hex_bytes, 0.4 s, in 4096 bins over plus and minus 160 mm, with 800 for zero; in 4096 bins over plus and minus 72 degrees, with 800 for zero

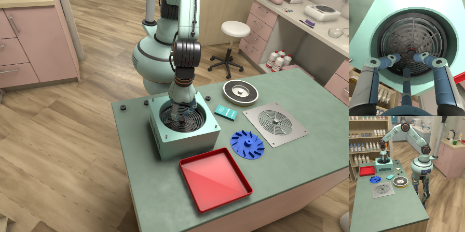R 59 574 543, 0 100 0, 57 0 -82, 34, tips 0 -25 147, 22 12 147, -22 12 147. Base. Camera 1560, 5 74 67, 100 -7 0

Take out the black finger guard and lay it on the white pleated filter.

87485E801800800800C2C800800800800800800800800800800800800
